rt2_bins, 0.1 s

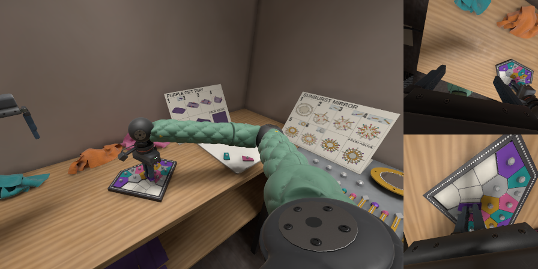R 653 -331 50, -1 0 -100, 99 16 0, 11. L 788 -9 295, 0 0 -100, 0 -100 0, 110. Base. Camera 124 -70 550, 59 -64 -49, -74 -68 1

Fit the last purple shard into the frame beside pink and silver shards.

0 128 129 124 128 128 128 254 128 128 128 128 128 128 0 128 128 128
